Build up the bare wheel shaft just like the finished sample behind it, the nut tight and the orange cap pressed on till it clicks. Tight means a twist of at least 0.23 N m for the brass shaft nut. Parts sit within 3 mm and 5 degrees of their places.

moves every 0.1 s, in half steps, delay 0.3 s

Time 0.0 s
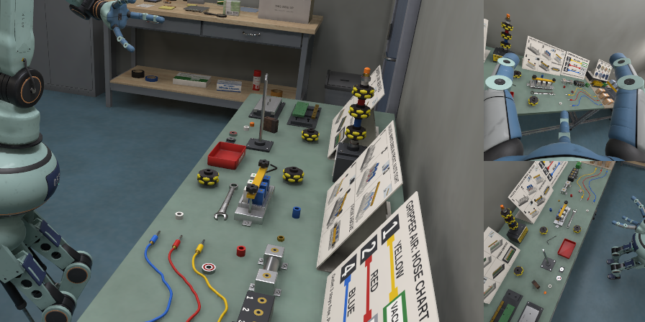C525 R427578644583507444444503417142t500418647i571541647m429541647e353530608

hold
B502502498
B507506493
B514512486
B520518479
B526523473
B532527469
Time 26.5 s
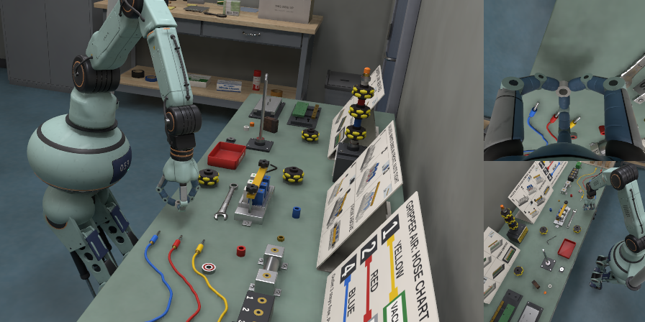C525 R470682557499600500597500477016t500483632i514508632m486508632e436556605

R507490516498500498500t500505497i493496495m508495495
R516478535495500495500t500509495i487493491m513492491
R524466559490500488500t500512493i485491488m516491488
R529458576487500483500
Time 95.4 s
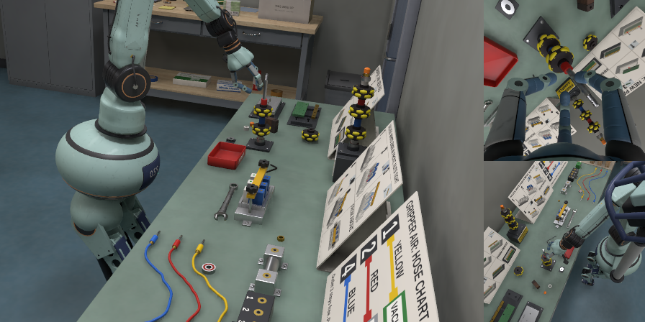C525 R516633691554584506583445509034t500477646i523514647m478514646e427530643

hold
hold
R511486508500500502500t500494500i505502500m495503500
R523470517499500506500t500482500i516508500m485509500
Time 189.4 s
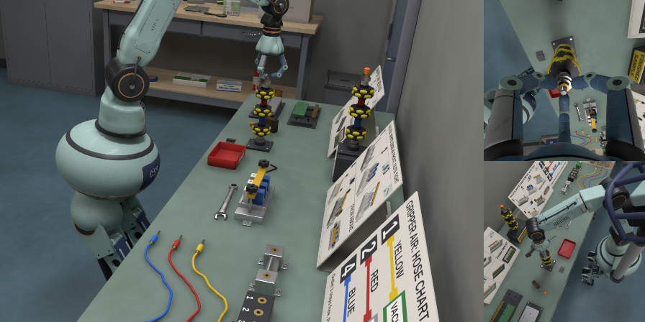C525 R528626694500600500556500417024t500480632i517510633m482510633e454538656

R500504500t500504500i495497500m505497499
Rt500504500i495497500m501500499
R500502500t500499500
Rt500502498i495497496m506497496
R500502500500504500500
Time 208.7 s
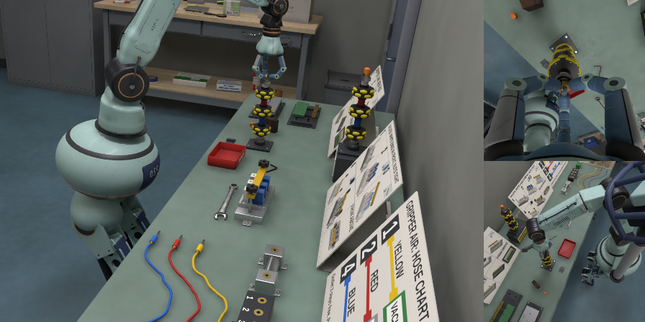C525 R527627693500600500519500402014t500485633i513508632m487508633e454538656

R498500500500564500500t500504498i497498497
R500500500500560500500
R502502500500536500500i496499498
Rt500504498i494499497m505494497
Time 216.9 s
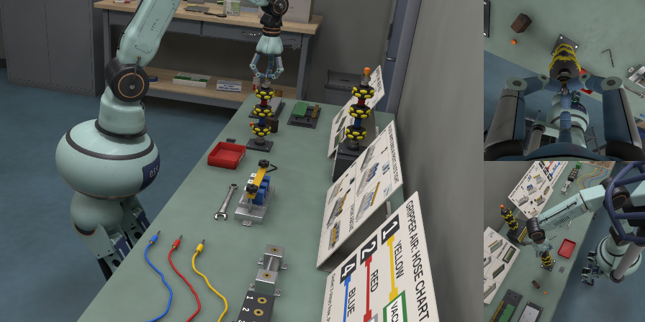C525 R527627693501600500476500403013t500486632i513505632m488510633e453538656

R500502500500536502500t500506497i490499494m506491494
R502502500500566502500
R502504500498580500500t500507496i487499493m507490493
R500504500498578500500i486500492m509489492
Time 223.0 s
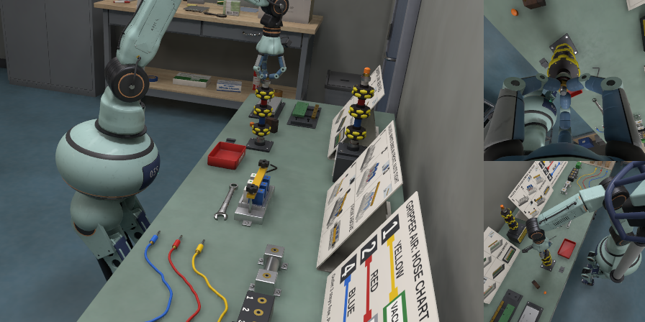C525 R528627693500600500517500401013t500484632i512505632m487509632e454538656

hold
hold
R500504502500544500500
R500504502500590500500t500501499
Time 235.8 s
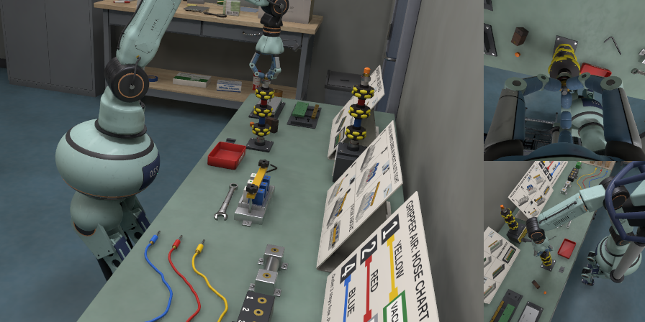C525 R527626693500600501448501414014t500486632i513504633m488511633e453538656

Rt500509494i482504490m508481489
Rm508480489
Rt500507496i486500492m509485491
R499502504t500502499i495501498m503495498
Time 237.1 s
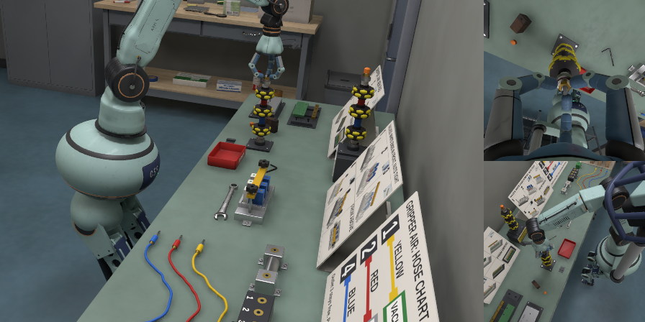C525 R527626694500600500485500401024t500480632i518508632m484513633e454538656

Ri500501500
hold
Rt500505500i495498500m504497500
R500502500i496498500
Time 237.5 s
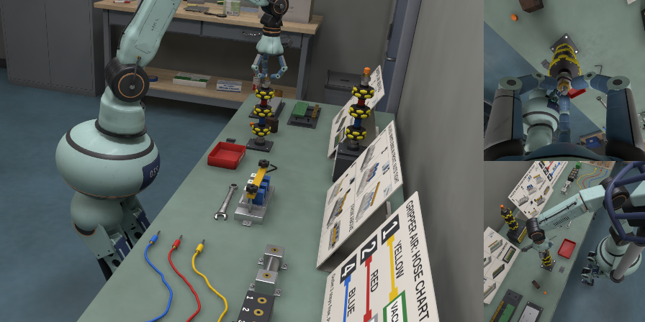C525 R527626694500600500518500402025t500480632i518509632m482510633e454538656

Rt500504500i496498500m504498500
R500502500t500504500i496498500m505498500
Ri496498500m501500500
Rt500499500i499500500
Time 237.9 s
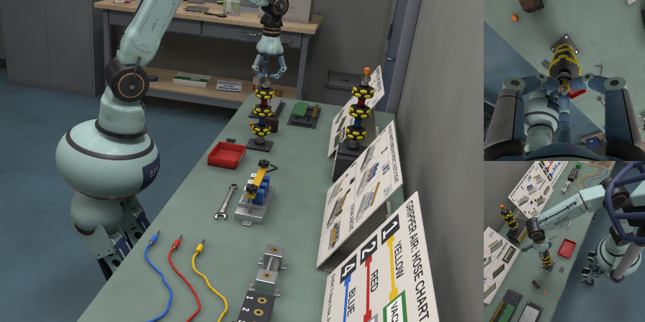C525 R527627694500600500517500402017t500484632i514508633m485508633e454538656

R502502500500506500500t500502498i495497496m506497496
R500502500498526500500t500503498m507496496
R500502500498548500500
R502502500500560500500i495498497
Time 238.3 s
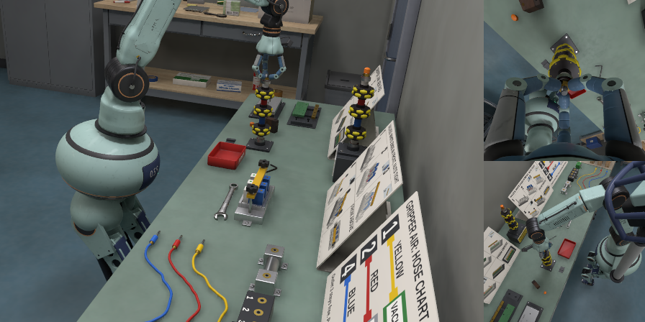C525 R527627694500600500517500401014t500485632i512508633m486508633e454538656

R502502500500558500500t500504498i494498497
R502502500500536500500t500502499i496499499m504495497
Rt500503498i494499497m505494496
Rt500504498i493499497m505492495
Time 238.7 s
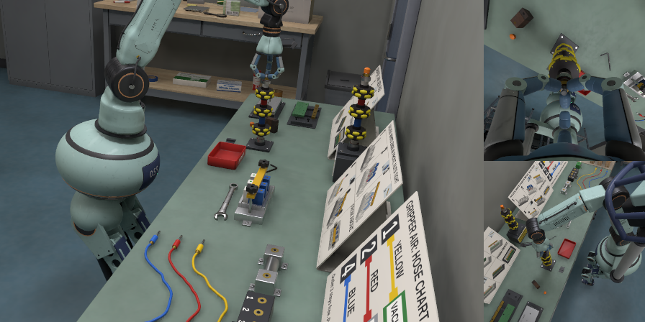C525 R527627693500600500481500402012t500486632i512506632m488509633e454538656

Rm506492495
R500504502500506500500t500505497i492499496m506491494
R500504502500532500500i491499495m507490494
R500504500500560500500
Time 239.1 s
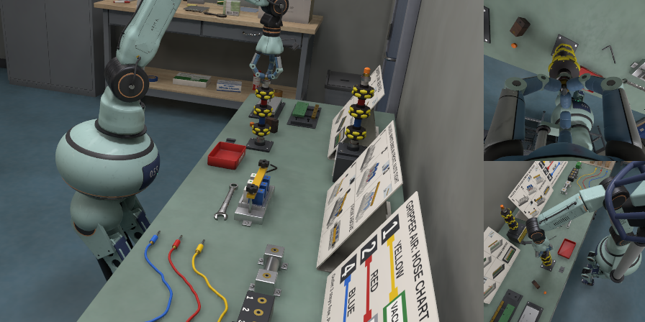C525 R527627693500600500471500404013t500486632i512505632m488510633e454538656

R500504500500574500500t500507496i488499494m508488492
R500504502500574500500
R502504502500546500500t500508495i485501493m508484491
Rt500509495m508482490
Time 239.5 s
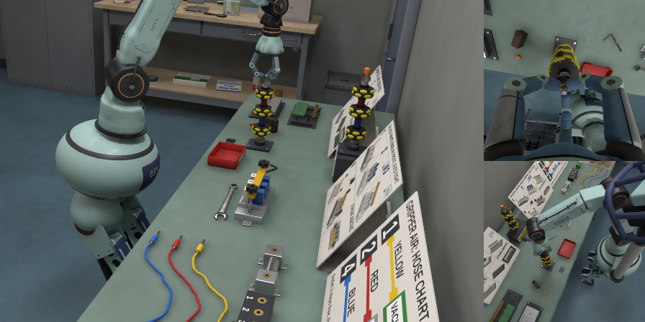C525 R527626693501600500443500418014t500485632i514504632m489512633e453538656

Rt500509494i484504492m508480489
Ri483504491m508479488
Rt500507495i487500493m509485490
R499502504t500503498i495501498m503495497
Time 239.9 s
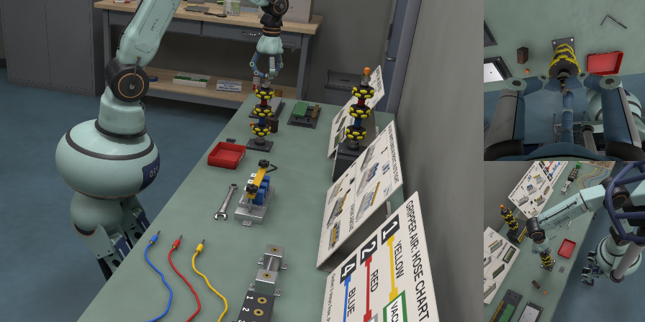C525 R528626693501600500423500436014t500486632i514502632m490513633e453538656

R499500504500496500500t500499500i501501500m499500500
R499500504500462500500t500496500i503502500m497502500
R499500504500426500500t500494500i505503500m495503500
R500500500500410500500t500493500i507507500m492501500
R500500498500408500500i504507500m494498500
R500500500500408500500m496497500
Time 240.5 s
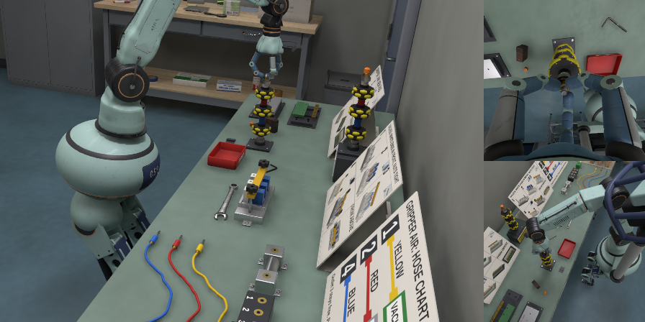C525 R527626693501600500431500427016t500485632i515502632m489514633e453538656

R500500500502410500500m498497500
R500500500502408500500i500502501
R500500500500410500500
R500500500500408500500i499501500
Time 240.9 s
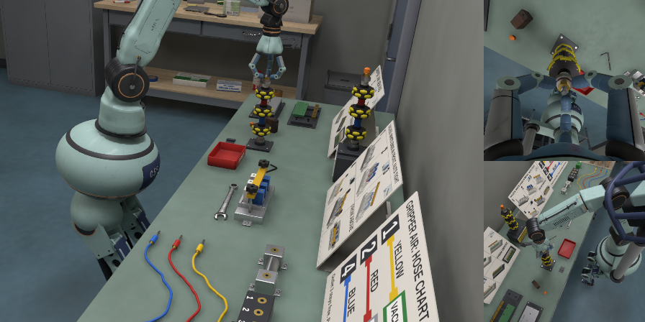C525 R527626693501600500493500400028t500478632i520509632m482513633e453538656

R500500500500408500500
R500500500500408500500
R500500500500414500500
R500500500500446500500
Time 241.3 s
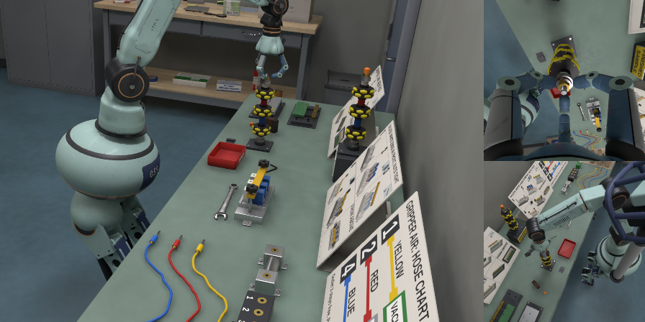C525 R527626694500600500559500419029t500477632i520511633m481511633e453538656

hold
hold
hold
R500504500t500505500i496497500m505497499
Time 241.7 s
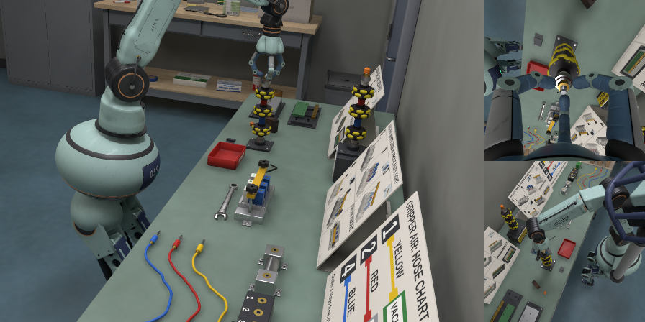C525 R527626693501600500593500464029t500477632i519511632m481511633e453538656

R500508500
Ri496498500m504497500
Rt500503500i496498500m504498500
Rt500503500i496498500m504498500
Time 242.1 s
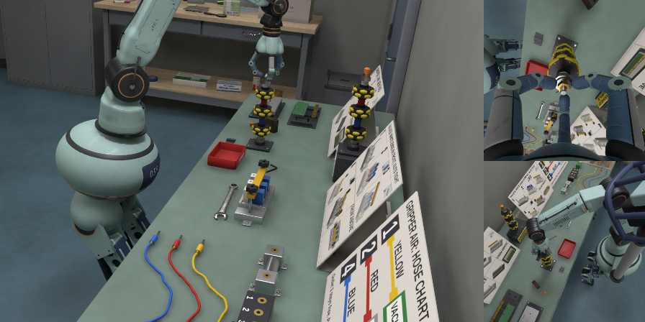C525 R527627693500600500594500465024t500480632i518510633m483510632e453538656

Rt500503500i496498500m500499500
Rt500498500i496497500m499500500
Rt500504498i494497496m507496496
Rt500512491i484491486m518490485
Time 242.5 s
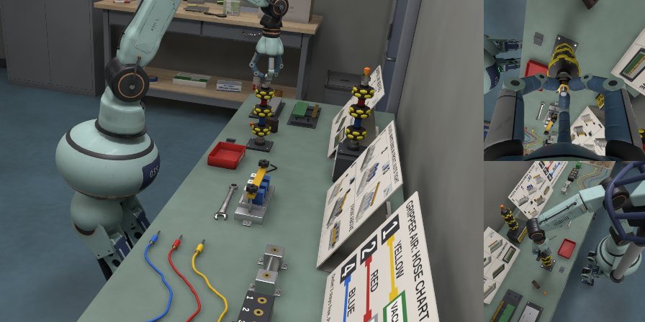C525 R527627693500600500594500465015t500484633i513508633m486508633e454538656

Rt500517488i480488480m523487480
Rt500517488i479488480m523487480
R500500500500504500500t500519486i477486476m525486476
R500500500500532500500t500521484i475485473m527484473
R500500500500562500500t500521483i474485471m527484471
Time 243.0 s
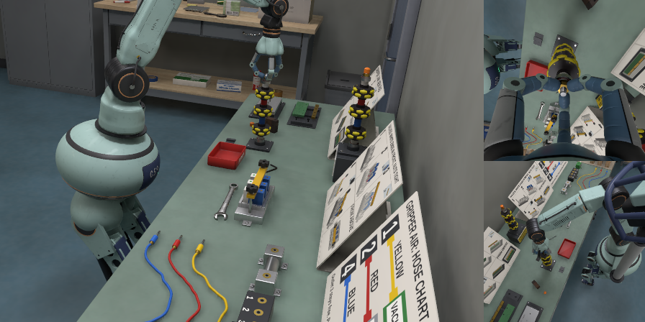C525 R527627693500600500594500465013t500484632i511507632m487508632e454538656

R500500502500570500500t500521482m526483471
R502500502500566500500i472487471m524482472
R502500502500558500500
R502500502498548500500
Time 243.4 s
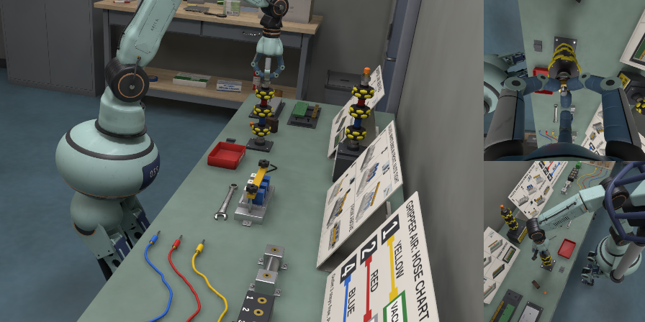C525 R527628693500600500578500438012t500485632i513505632m490509632e454538656

R502500502498528500500
R504500503500512500500i470489470m521479472
hold
R504500503500502500500i469489469
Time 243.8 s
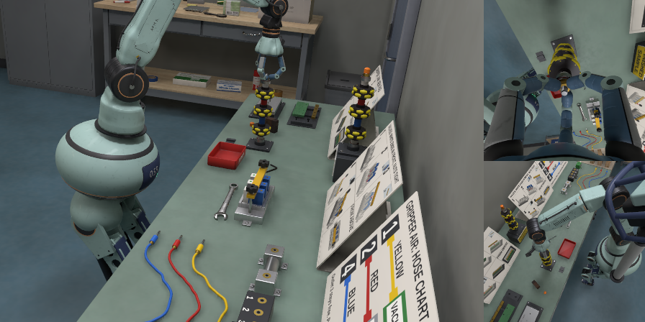C525 R527627693500600500550500413013t500485632i515504633m492510632e454538656

Rt500516487i474491478m519485479
Rt500506496i490496494m507493494
Rt500499500i501500500m499500500
Rt500497500i502501500m497502500
Rt500494500i505503500m496502500
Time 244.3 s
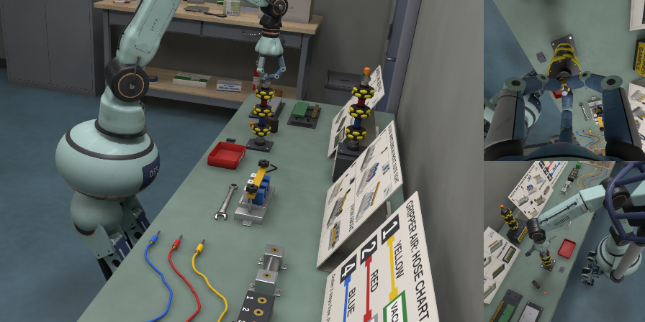C525 R527627693500600500548500413013t500485632i515504633m492510632e453538656

Rt500488501i508507500m488504499
Rt500492500i506507500m487503499
Rt500496500i503505500m491501500
Rm497499501
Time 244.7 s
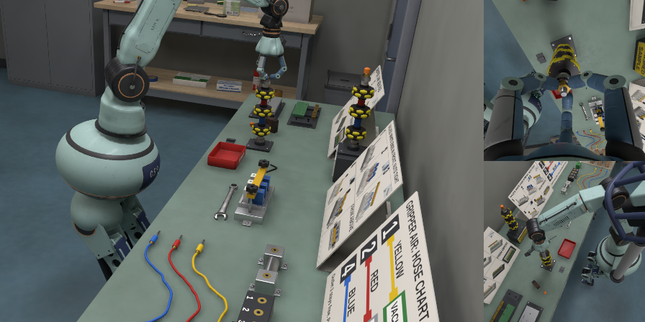C525 R527627693500600500548500412021t500480632i518506633m488513632e454538656

Rt500501500i500501500
R500496500
R500480500
R500460500i500501500m500499500
R500454500
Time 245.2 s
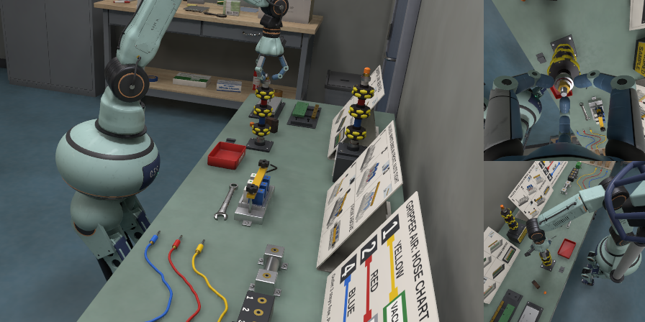C525 R527627693500600500548500412035t500474633i522512633m478514633e454538656

R500458500
R500474500
hold
hold
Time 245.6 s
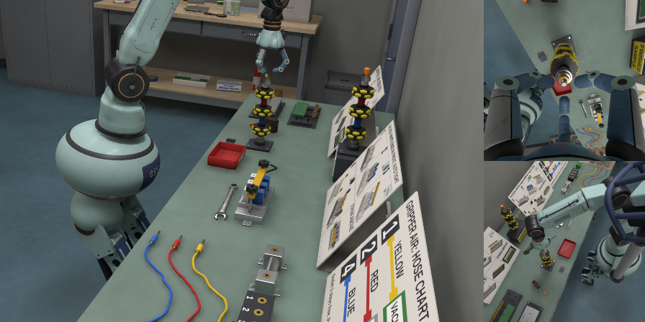C525 R527620693500600500548500412034t500475633i522512633m478513633e452537655

hold
R491500517502498498500t500502499i497499499m503499499
R479502535503494494500t500505497i492496496m508496496
R471512558506488487500t500502499i496498498m504498498
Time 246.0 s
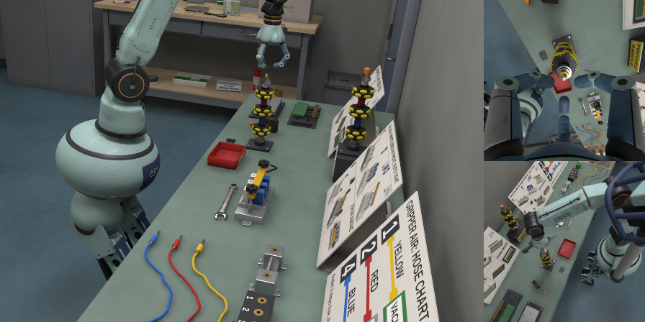C525 R527617693500600500548500412034t500475633i522513633m478513633e451537655

R466522575511486482500t500505498i493495496m507496496
R468536584516484479500t500499502i503501502m497502502
R477546583518484477500t500498502i504502503m496502503
R483558580518484479500
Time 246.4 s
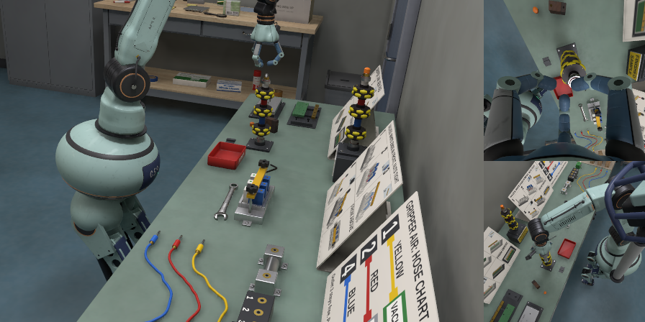C525 R523619703507600504553499415024t500478631i517510630m483510630e448536655

R490564575516482481500
R495574572510482488500
R500578567503484496500
R507584560493484505500
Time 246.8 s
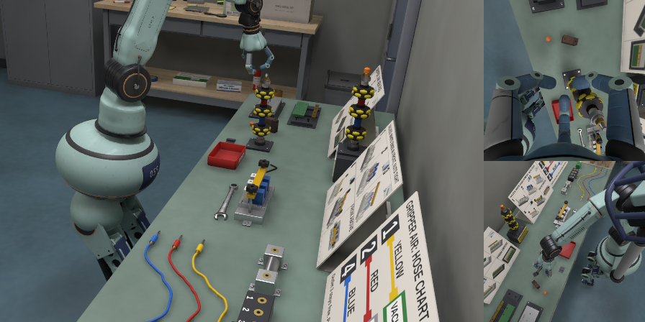C525 R518630722522596517563500422029t500477632i519511632m481511632e445535657

R510588557486482512500
R511592549481482517500
R511594541480484519500
R509592530480484519500
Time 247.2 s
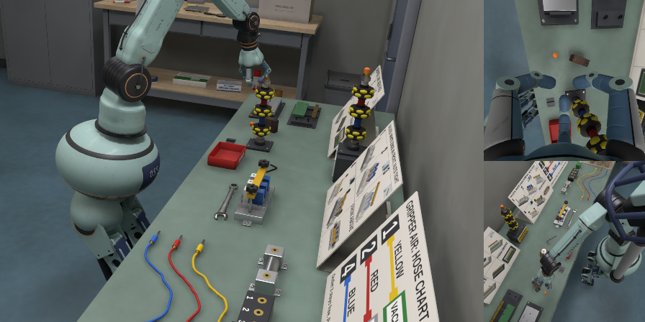C525 R519647736519596518572498431030t500477633i520511633m480511633e454540668

R507586520483486515500
R504568511490488510500
R501546504495492505500
R500522500498496502500
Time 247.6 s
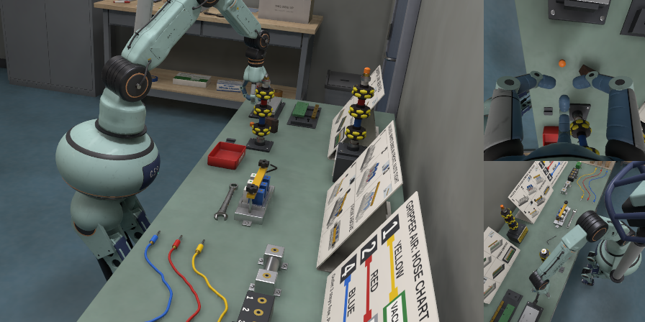C525 R521667744504600504581499441030t500477633i520511633m480511633e468556685

R500506500
hold
hold
R500518502
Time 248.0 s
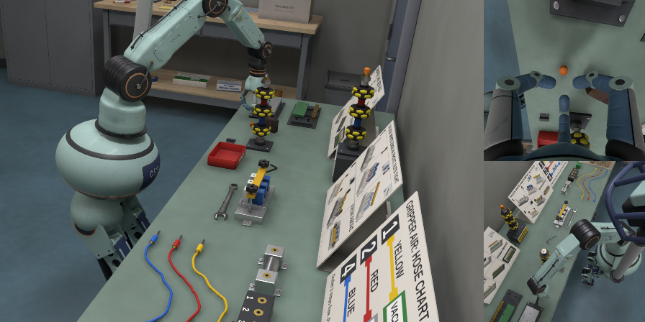C525 R521676745500600500584500445030t500477633i520511633m480511633e473564691

R497538504
R499552504
R500558502
R500546500
R498530500
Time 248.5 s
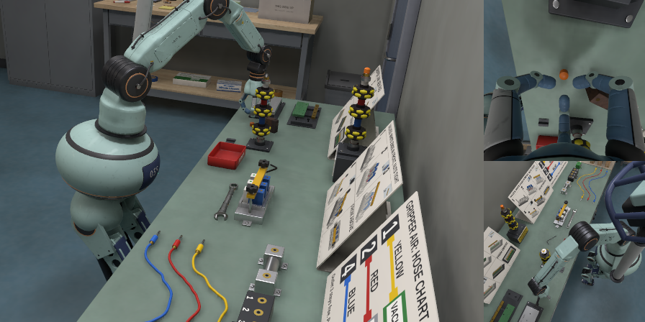C525 R521681745500600500584500445030t500477633i520511633m480511633e474566692

R498516500
hold
hold
hold
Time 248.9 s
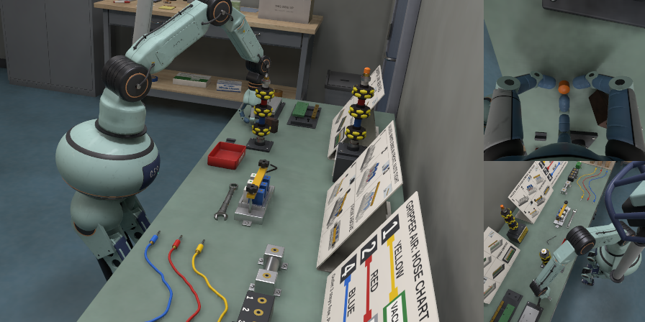C525 R520691745500600500584500445030t500477633i520511633m480511633e477572695

R500500500t500506500i496498500m504497500
R500502500
Rt500505500i495497500m505498500
Rt500504500i495497500m505498500
Rt500503500i496497500m505498500
Rt500504500i495497500m504497500
